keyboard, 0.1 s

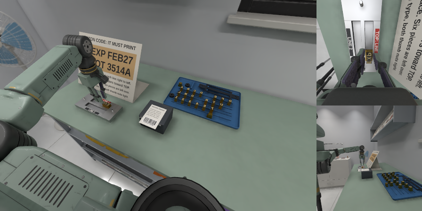R -281 424 459, 0 100 0, 44 0 90, 24. Base. Head 21 46. Camera 1318, 0 73 69, 100 0 0

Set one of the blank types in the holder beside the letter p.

> d11 r11 s1 e2
